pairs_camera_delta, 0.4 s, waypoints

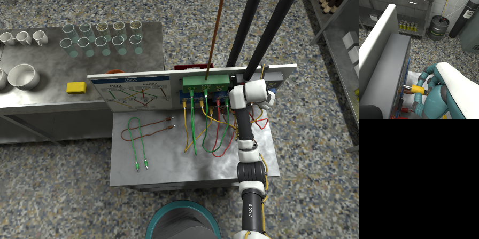R 342 -102 980, -16 -7 98, 96 24 17, 3, tips 18 34 106, 21 58 109, 6 46 62, -11 44 56, -22 42 51. Base. Camera 2003, -1 -36 -93

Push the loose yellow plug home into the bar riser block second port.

position x=-2 y=+0 z=+2 rotation rx=+0.0 ry=+0.1 rz=+0.0 grip=-3 thumb thumb_x=+2 thumb_y=+11 thumb_z=-5 index index_x=+0 index_y=-13 index_z=-9 middle middle_x=+0 middle_y=+0 middle_z=+0 ring ring_x=+0 ring_y=+0 ring_z=+0 little little_x=+0 little_y=+0 little_z=+0 | base forward=+0 left=+0 turn_left=+0.0
